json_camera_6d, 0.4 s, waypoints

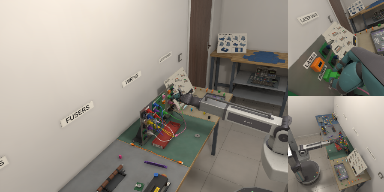R 232 9 1841, -75 18 63, 55 -35 76, 0, tips 15 33 122, 16 62 122, 7 34 80, -8 29 71, -18 31 63. Base. Camera 1964, -6 -88 -47
{"arm": {"position": [0.232, 0.009, 1.841], "rotation": [-0.356, -0.920, -0.161, 0.553, -0.347, 0.757], "gripper": 0.000, "thumb": [0.015, 0.033, 0.122], "index": [0.016, 0.062, 0.122], "middle": [0.007, 0.034, 0.080], "ring": [-0.008, 0.029, 0.071], "little": [-0.018, 0.031, 0.063]}, "base": [0.000, 0.000, 0.000]}

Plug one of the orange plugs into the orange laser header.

{"arm": {"position": [0.244, 0.005, 1.831], "rotation": [-0.355, -0.921, -0.162, 0.554, -0.347, 0.757], "gripper": 0.012, "thumb": [0.015, 0.026, 0.122], "index": [0.015, 0.069, 0.123], "middle": [0.006, 0.036, 0.087], "ring": [-0.008, 0.031, 0.076], "little": [-0.018, 0.032, 0.067]}, "base": [0.000, 0.000, 0.000]}
